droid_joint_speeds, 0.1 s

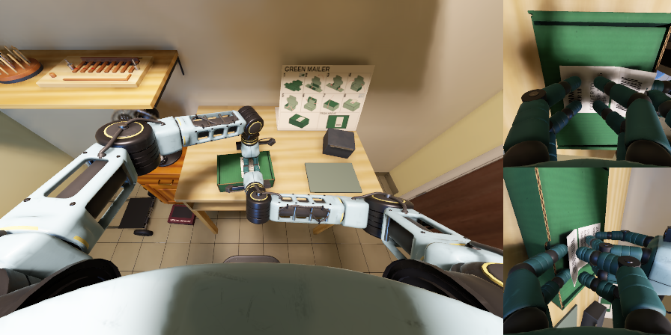R joints 39 24 -88 112 -16 -82 85, 448 4 970, 81 10 -57, 57 7 82, 10, tips 19 -32 131, 19 -5 122, -19 -4 122, -19 -29 130. L joints 76 8 -98 65 80 -75 66, 510 7 949, 1 0 -100, -99 -11 -1, 14, tips 18 16 130, 19 -15 130, -19 -15 130, -19 16 131. Torso joints 838. Base. Head 0 58. Camera 122 0 1524, 53 0 -85, 0 -100 0

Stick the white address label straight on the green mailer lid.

[-0.01, -0.02, -0.01, -0.03, -0.01, 0.01, 0.01, 0.90, 0.000, 0.000, 0.000, 0.000, 0.000, 0.000, 0.000, 0.000, 0.000, 0.000, 0.000, 0.000, 0.00, 0.00, 0.00, 0.00, 0.00, 0.00, 0.00, 0.86, 0.000, 0.000, 0.000, 0.000, 0.000, 0.000, 0.000, -0.012, 0.011, 0.000, 0.000, 0.000, 0.000, 0.000, 0.000, 0.00, 0.00, 0.00]
